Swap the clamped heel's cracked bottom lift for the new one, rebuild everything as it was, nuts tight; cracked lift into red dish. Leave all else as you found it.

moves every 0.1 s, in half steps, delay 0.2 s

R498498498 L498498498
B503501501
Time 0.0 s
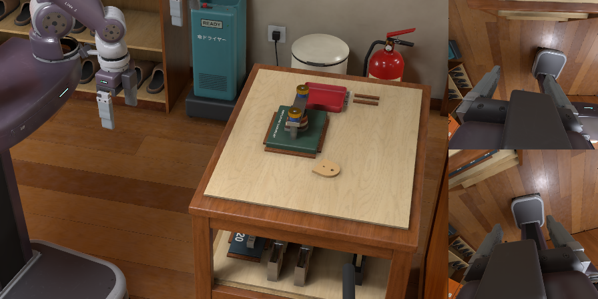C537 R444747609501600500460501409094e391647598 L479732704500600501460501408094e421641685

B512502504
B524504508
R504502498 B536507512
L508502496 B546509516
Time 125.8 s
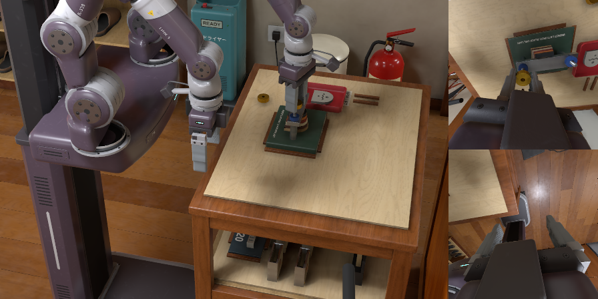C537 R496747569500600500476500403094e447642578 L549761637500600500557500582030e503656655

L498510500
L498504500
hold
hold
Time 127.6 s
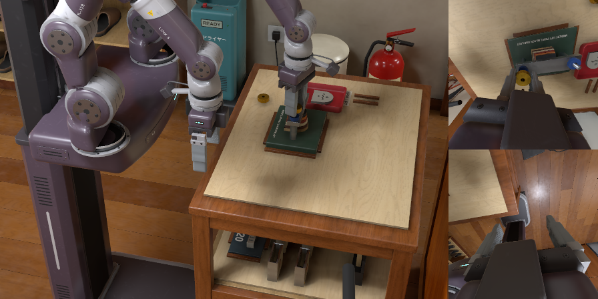C537 R496747569500600500476500403094e447642578 L549764637500600500557500582030e504657655

L498498500
L500498498
hold
hold
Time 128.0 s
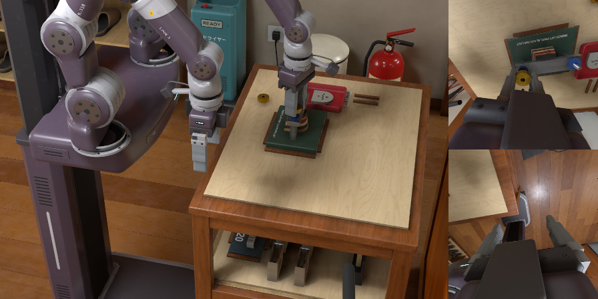C537 R496747569500600500476500403094e447642578 L549764637500600500557500582030e504657655

hold
L500502500
L498506500
L498510502
L498510502500508500500
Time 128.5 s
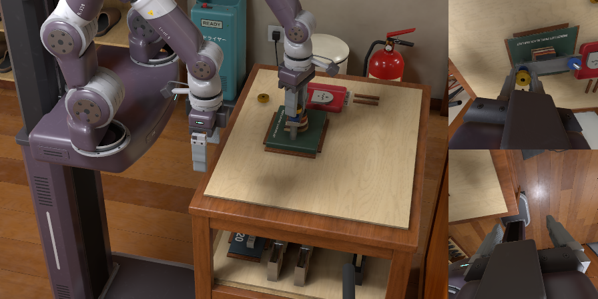C537 R496747569500600500476500403094e447642579 L549765637500600500557500582030e504658655

L498506502500548500500
L498502502500594500500
L496502501500618500500
L496502501500622500500
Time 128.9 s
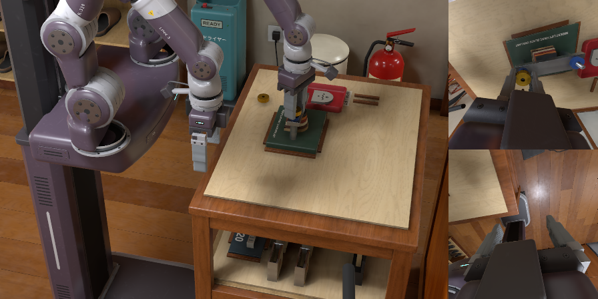C537 R496747569500600500476500403094e447642578 L549766637500600500575500566030e505658654

L496502501500622500500
L496502501498624500500
L496502501498624500500
L496502501500622500500
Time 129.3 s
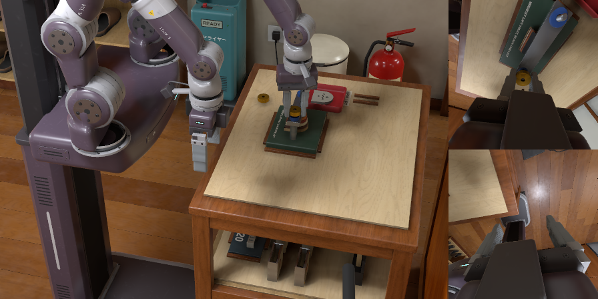C537 R496747569500600500476500403094e447642578 L549766637500600500599500484030e505658655

L496502501500622500500
L496502501500624500500
L494502501500624500500
L494502501500622500500
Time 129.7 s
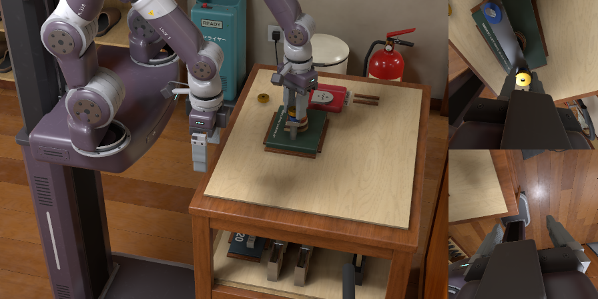C537 R496747569500600500476500403094e447642578 L549766637500600500549500413030e505658655

L493502503500622500500
L493502503500624500500
L495502503500624500500
L495502503500624500500
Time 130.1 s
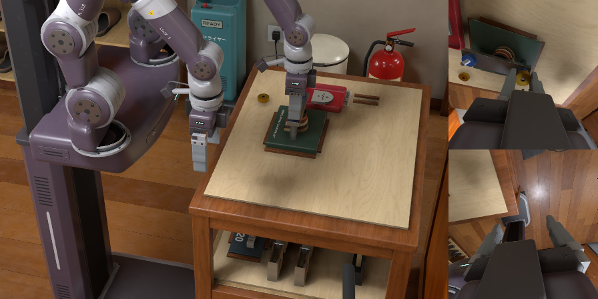C537 R496747569500600500476500403094e447642579 L549766637501600500463500407030e504658654

L495502503500624500500
L495502503500624500500
L495502503500624500500
L495502503500622500500
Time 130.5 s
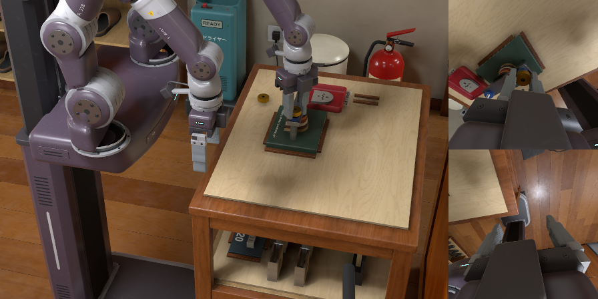C537 R496747569500600500476500403094e447642578 L549766637501600500404501472030e504658654

L495502503500624500500
L495502503500624500500
L495502503500624500500
L495502503500622500500
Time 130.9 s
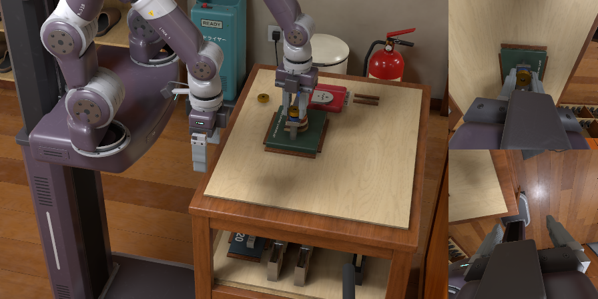C537 R496747569500600500476500403094e447642578 L549766637500600500418500558030e505658655

L495502503500624500500
L497502504500608500510
L497500504500526500508
L498498502500432500500
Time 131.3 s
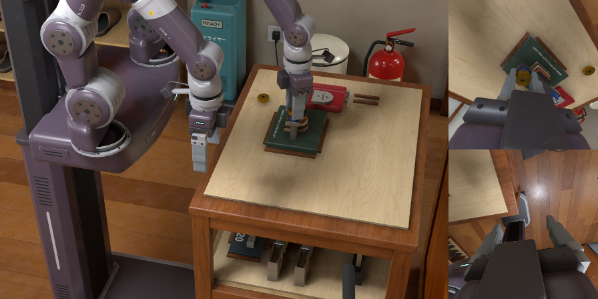C537 R496747569500600500476500403094e447642579 L549766637500600500493500600030e505659654

L498496500500386500500
L498496500500378500500
L498498500500378500500
L498498502502378500500
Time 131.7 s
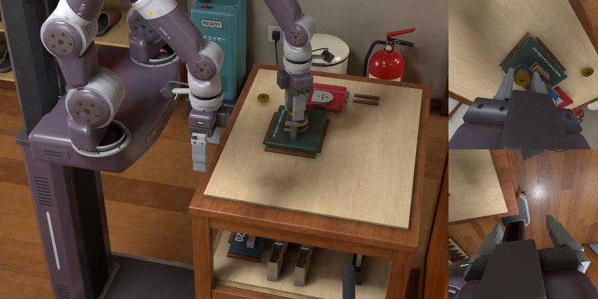C537 R496747569500600500476500403094e447642579 L549766638500600500449500586038e505658655

L498498502502380500500
L498498500500378500500
L498498500500376500500
L498498502502378500500
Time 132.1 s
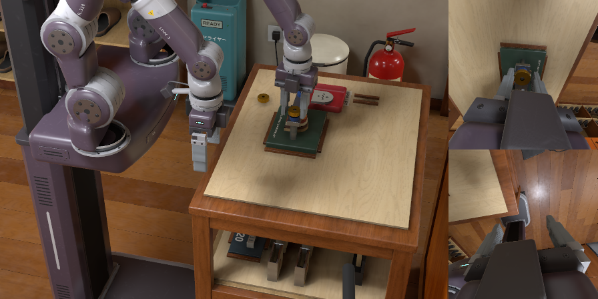C537 R496747569500600500476500403094e447642579 L549766638500600500401500514038e504658655

L498498502502378500500
L498500500500378500500
L498500500500378500500
L498498502500378500500
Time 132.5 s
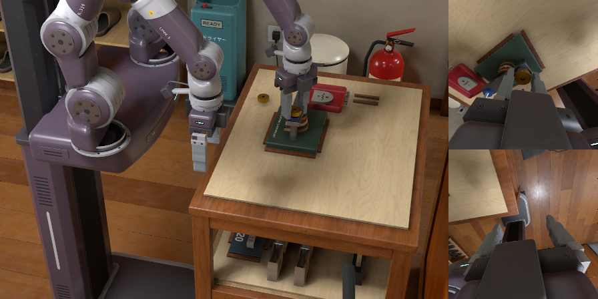C537 R496747569500600500476500403094e447642578 L549766638500600500428500431038e504658654

L498498500500380500500
L498498500500380500500
L500498500500378500500
L500498502500378500500
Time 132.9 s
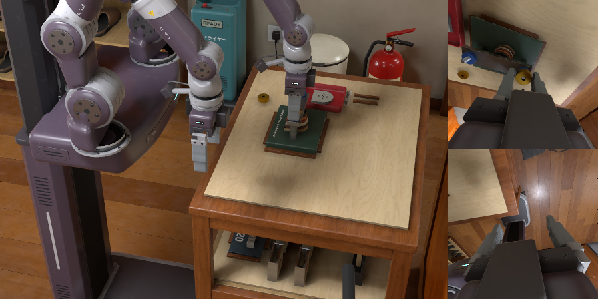C537 R496747569500600500476500403094e447642578 L549766637500600500498500400038e504658654

L498498502500378500500
L498498502500378500500
L498498500500378500500
L498498500500378500500
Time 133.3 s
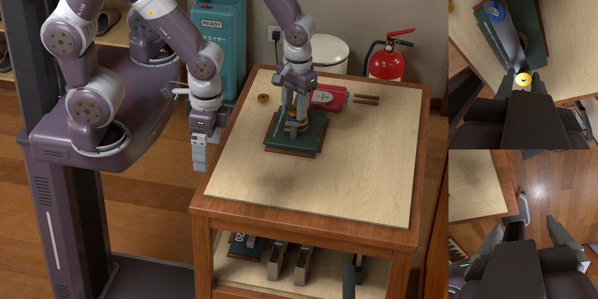C537 R496747569500600500476500403094e447642578 L549766638500600500584500445038e504658655

L498500500500380500500
L498500502500394500483
L498498502500476500500
L496498501500568500500
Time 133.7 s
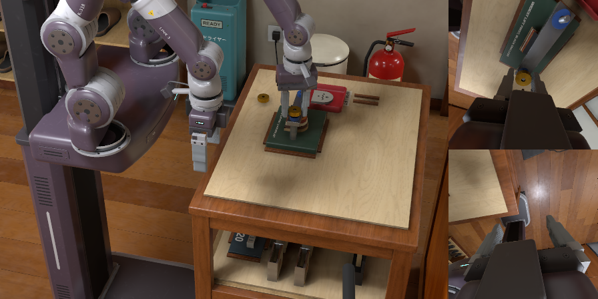C537 R496747569500600500476500403094e447642578 L549766637500600500595500530034e505658655

L496498501500614500500
L496498501500622500500
L496498501500624500500
L496498501500624500500
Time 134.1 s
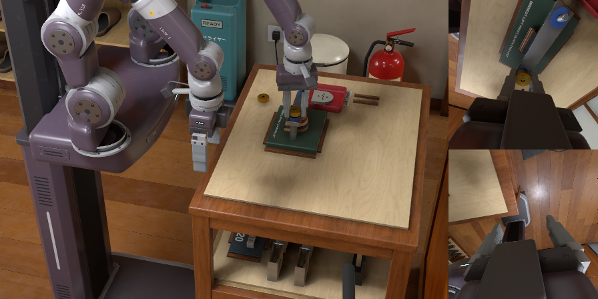C537 R496747569500600500476500403094e447642579 L549766637500600500599500485031e505658655

L496498501500624500500
L496498501498624500500
L494498501498622500500
L494498501498624500500
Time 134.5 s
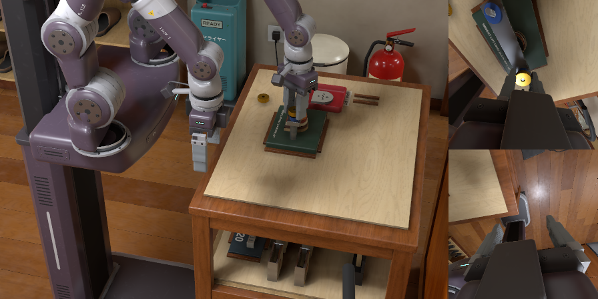C537 R496747569500600500476500403094e447642579 L549766637500600500549500413031e505659654

L494498501498626500500
L493498503498624500500
L493498503500624500500
L493498503500624502500
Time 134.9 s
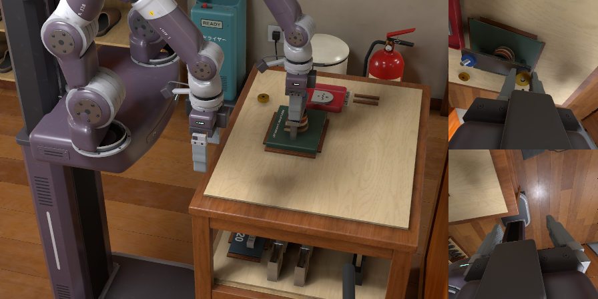C537 R496747569500600500476500403094e446642579 L549766637501600500463500407031e504658654

L495498503500624502500
L495498503500622500500
L495498503500624500500
L495498503500626500500
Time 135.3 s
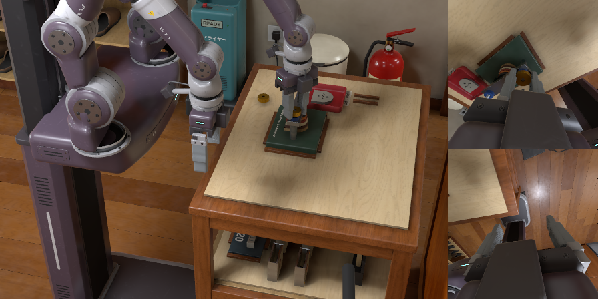C537 R496747569500600500476500403094e446642579 L549767637501600500404501471031e504659654

L495498503500624500500
L495498503500624500500
L495498503500622500500
L497498504500624500500
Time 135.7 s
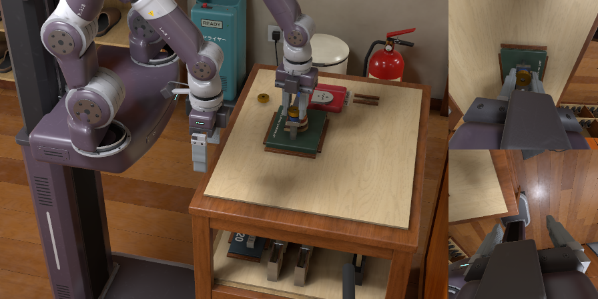C537 R496747569500600500476500403094e447642579 L549767637500600500418500557031e504659654

L497498504500624500500
L497498504500616500500
L498498502500574500500
hold
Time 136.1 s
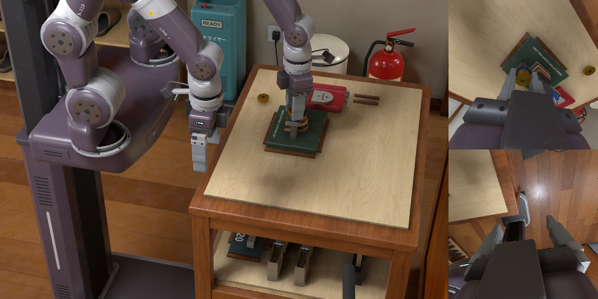C537 R496747569500600500476500403094e447642579 L549767637500600500493500600031e505659654

hold
L498498502500502500500
hold
hold
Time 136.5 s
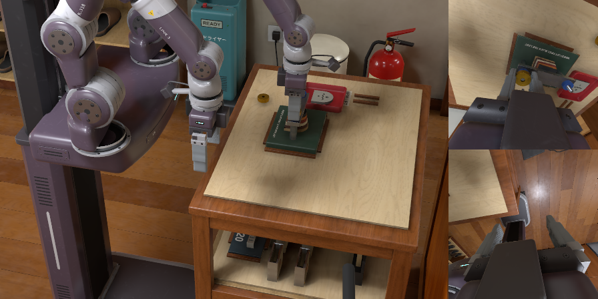C537 R496747569500600500476500403094e447642579 L549767637500600500515500599031e505659654

L498498502500450500510
L498498502500400500507
L498498502500378500500
L498498502500378500500
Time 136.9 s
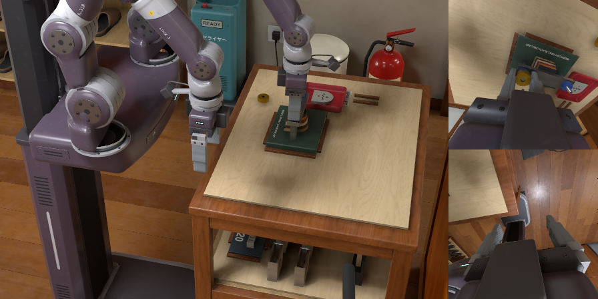C537 R496747569500600500476500403094e447642579 L549767637500600500491500600041e505659654

L498498500500378500500
L498498500500378500500
L498498500502378500500
L498498502502376500500
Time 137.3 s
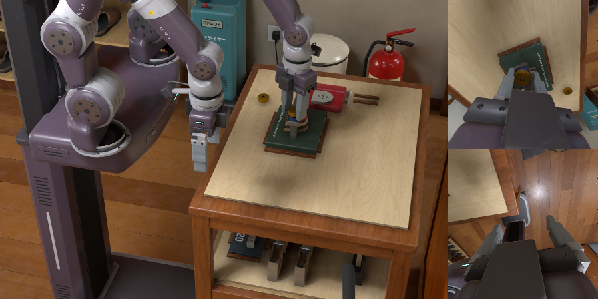C537 R496747569500600500476500403094e447642579 L549767637500600500417500556038e504659655

L498498502500378500500
L498498502500378500500
L498498500500378500500
L500500500500376500500
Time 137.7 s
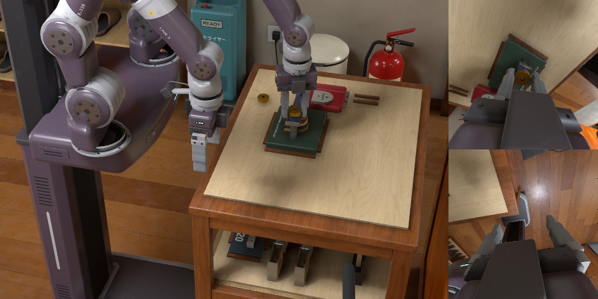C537 R496747569500600500476500403094e447642578 L549767638500600500405500469038e504658655

L500500500500378500500
L498498502500380500500
L498498500500378500500
L498498500500378500500
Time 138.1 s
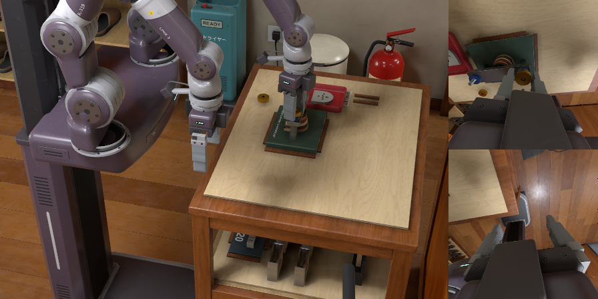C537 R496747569500600500476500403094e447642578 L549767638500600500455500411038e505659654

L498498500500380500500
L498498502500376500500
L498498502500378500500
L498498502500380500500
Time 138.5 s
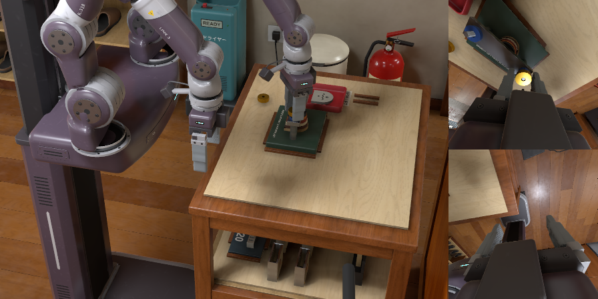C537 R496747569500600500476500403094e447642578 L549767637500600500552500414038e505659654

L498498500500378500500
L498498500500376500500
L498498500500380500500
L498498502500394500483
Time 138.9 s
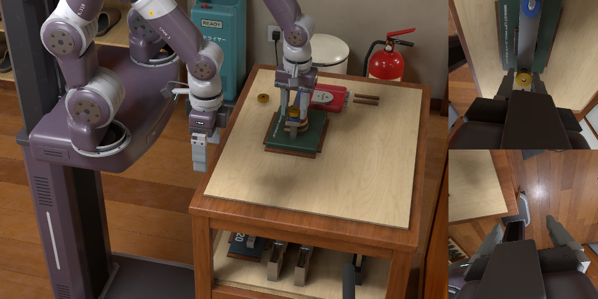C537 R496747569500600500476500403094e447642578 L549767637500600500599500487038e505659654

L500498502500476500500
L496500501500568500500
L496500501500614500500
L496500501500622500500
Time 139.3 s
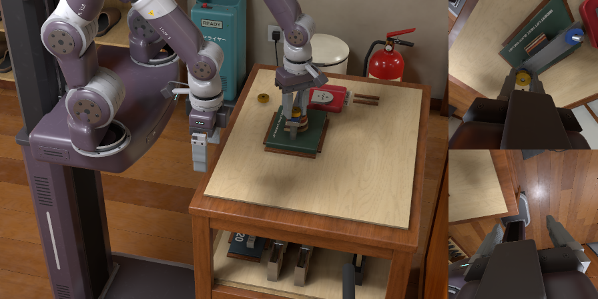C537 R496747569500600500476500403094e447642578 L549767638500600500596500528031e505659655

L496500501500626500500
L496500501500624500500
L496500501498622500500
L494500501498622500500
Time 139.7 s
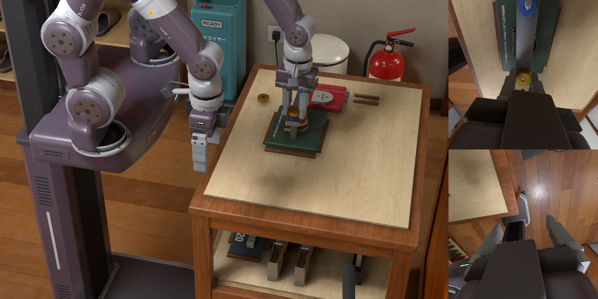C537 R496747569500600500476500403094e447642579 L549767637500600500582500443031e505659654

L494500501498622500500
L494500501498624500500
L494500501498624500500
L493500503498624500500
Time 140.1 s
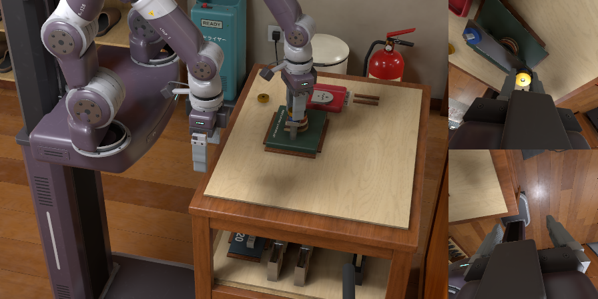C537 R496747569500600500476500403094e447642579 L549767637500600500507500400031e505659654

L493500503500622500500
L493500503500622502500
L495500503500624502500
L495500503500624500500
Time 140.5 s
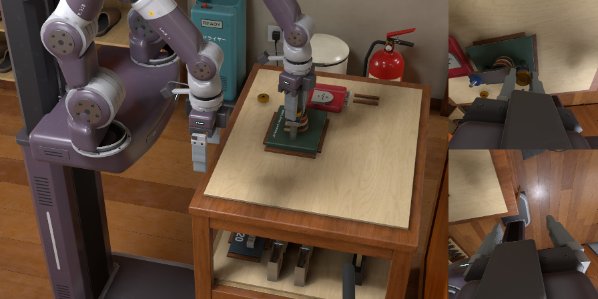C537 R496747569500600500476500403094e447642579 L549767637501600500435500424031e504659654

L495500503500624500500
L495500503500624500500
L495500503500624500500
L495500503500624500500
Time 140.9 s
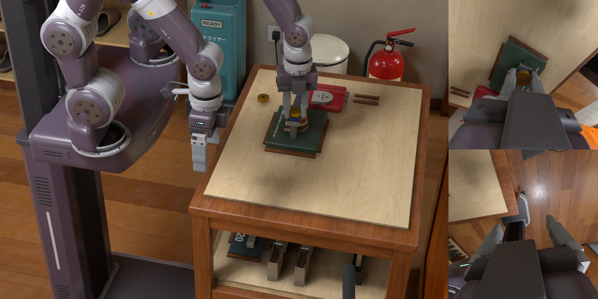C537 R496747569500600500476500403094e447642579 L549767637500600500401500516031e505659654

L497500504500622500500
L497500504500624500500
L497500504500624500500
L497500504498606500510
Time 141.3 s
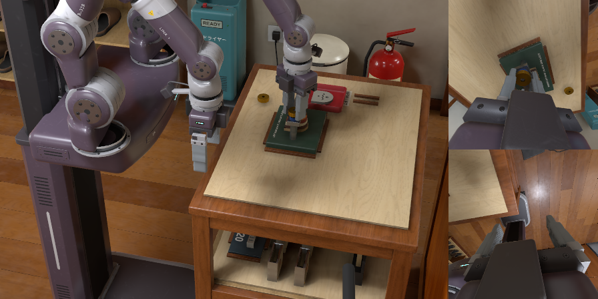C537 R496747569500600500476500403094e447642579 L549767637500600500451500587031e505659654

L498500502500524500507
L498498502500434500500
L498498500500388500500
L498498502500378500500
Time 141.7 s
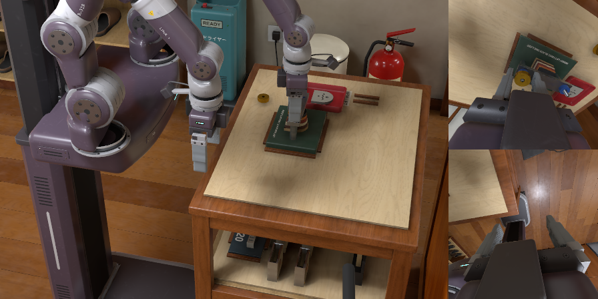C537 R496747569500600500476500403094e447642579 L549767638500600500499500600038e505659654

L498498502500378500500
L500498500500378500500
L500498500502378500500
L498498500502378500500
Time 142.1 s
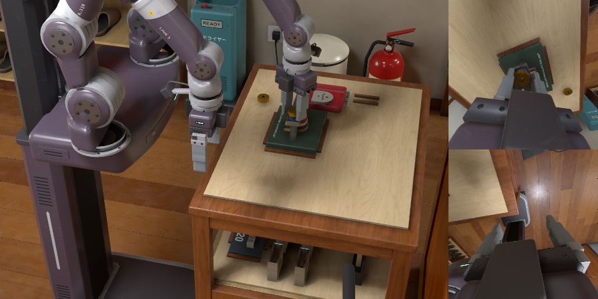C537 R496747569500600500476500403094e447642579 L549767638500600500417500555038e505659655

L498498500500378500500
L498498502500378500500
L498498502500378500500
L498498500500378500500
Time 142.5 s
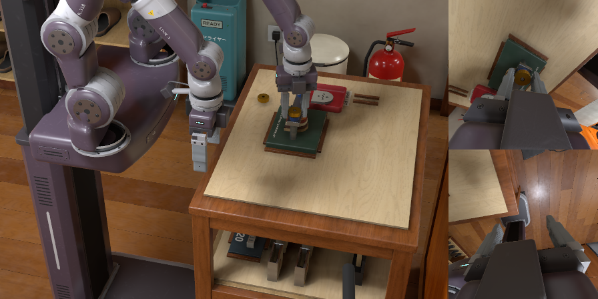C537 R496747569500600500476500403094e447642579 L549767637500600500405500469038e505659654

L498498500500378500500
L498498502500378500500
L498500502500380500500
L498500502500378500500
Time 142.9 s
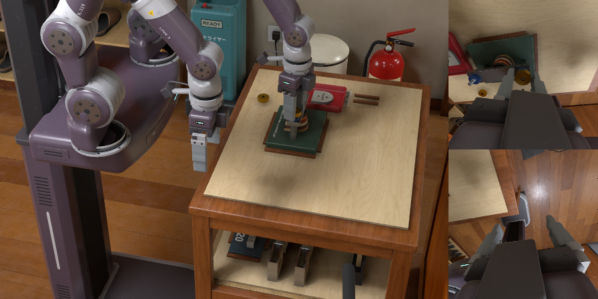C537 R496747569500600500476500403094e447642578 L549767637500600500465500406038e504659654

L498498500500378500500
L498498500500376500500
L498498500500378500500
L498498502500378500500
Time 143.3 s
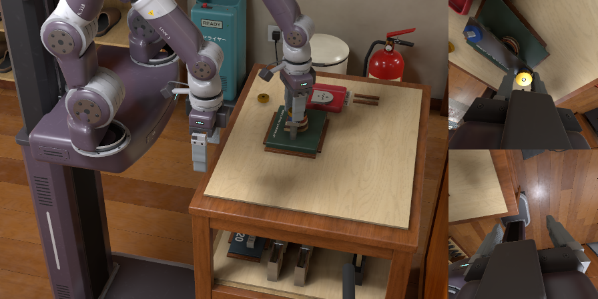C537 R496747569500600500476500403094e447642578 L549767637500600500552500414038e505659654

L500498502500378500500
L500498500500378500500
L498498500500378500500
L498498500500386500500
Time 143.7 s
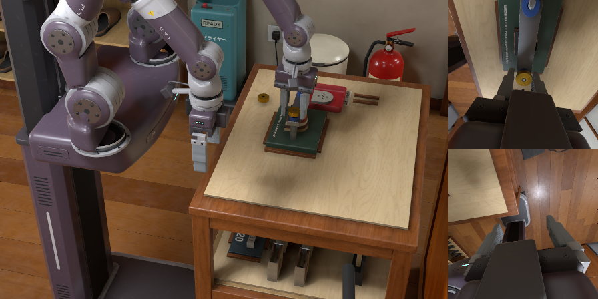C537 R496747569500600500476500403094e447642578 L549767638500600500599500487038e505659654

L498498502500426500500
hold
hold
hold
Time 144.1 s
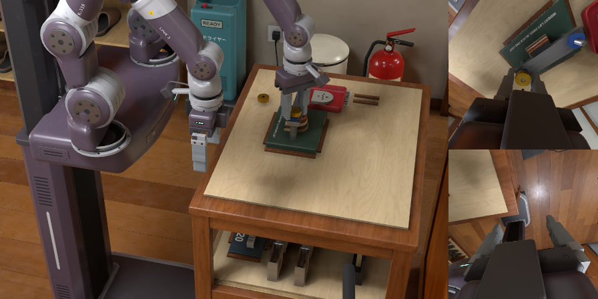C537 R496747569500600500476500403094e447642578 L549767638500600500587500549038e505659655

L498500500500550500483
L498500500500600500500
L498500500500620500500
L496500499498624500500
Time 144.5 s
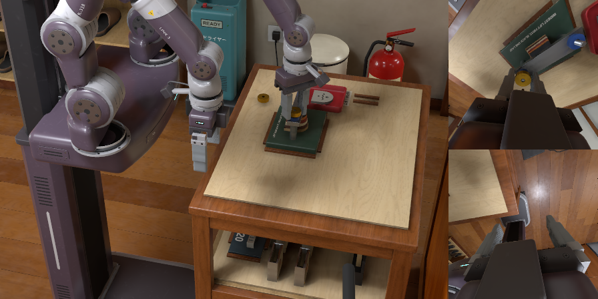C537 R496747569500600500476500403094e447642579 L549767638500600500596500529031e505659654

L496500499498622500500
L496500499500622500500
L494500499500622500500
L494500499498622500500
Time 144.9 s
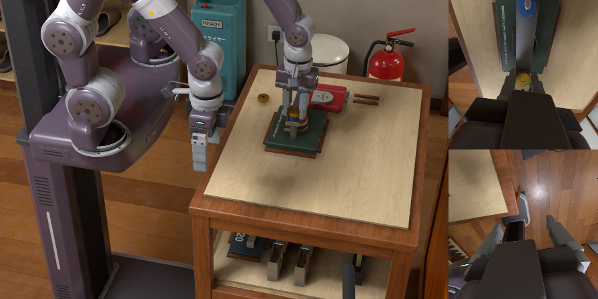C537 R496747569500600500476500403094e447642579 L549767638500600500582500443031e505659654

L494500501498622500500
L494500501498622500500
L494500501498622500500
L493500503498624500500
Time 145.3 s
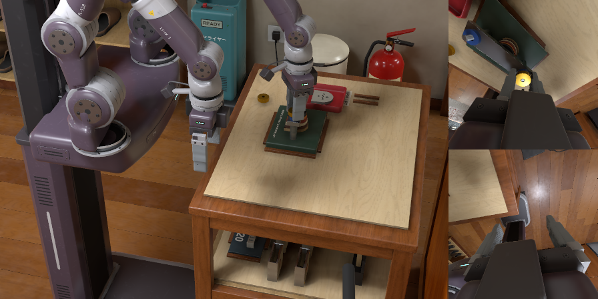C537 R496747569500600500475500403094e447642579 L550767637500600500507500400031e505659654

L493500503500620502500
L493500503500620502500
L493500503500622502500
L493500505500622500500
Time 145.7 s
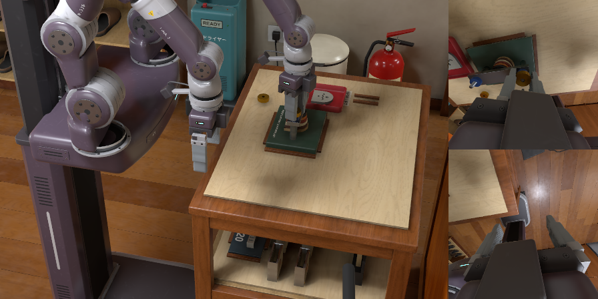C537 R496747569500600500475500403094e447642579 L549767637501600500426501433031e505659654

L495500505500622500500
L495500505500622500500
L495500505500624500500
L497500506500624500500
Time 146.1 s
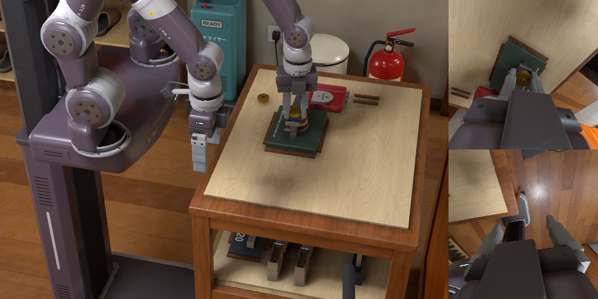C537 R496747569500600500476500403094e447642578 L549767637501600500401501516031e505659654

L497500506500622500500
L497500504500622500500
L499500504500622500500
L499500504500606500510
